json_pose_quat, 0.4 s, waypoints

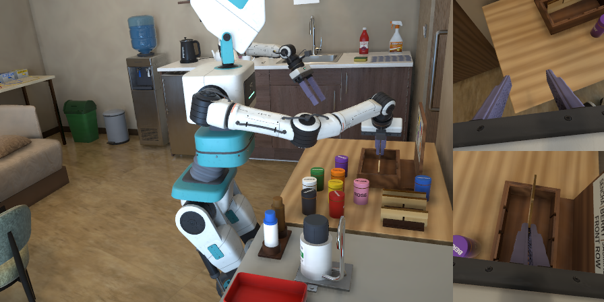R 603 80 892, 6 55 -84, 99 -12 0, 3. L 371 395 1010, 54 -20 -82, -34 -94 0, 70. Base. Camera 435 -1407 1459, -26 90 -35, 97 24 -8
{"right": {"position": [0.603, 0.080, 0.892], "rotation": [0.191, -0.717, -0.635, -0.214], "gripper": 0.003}, "left": {"position": [0.371, 0.395, 1.010], "rotation": [0.053, 0.939, -0.166, 0.296], "gripper": 0.070}, "base": [0.000, 0.000, 0.000]}

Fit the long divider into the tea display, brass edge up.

{"right": {"position": [0.603, 0.080, 0.883], "rotation": [0.200, -0.713, -0.633, -0.226], "gripper": 0.000}}
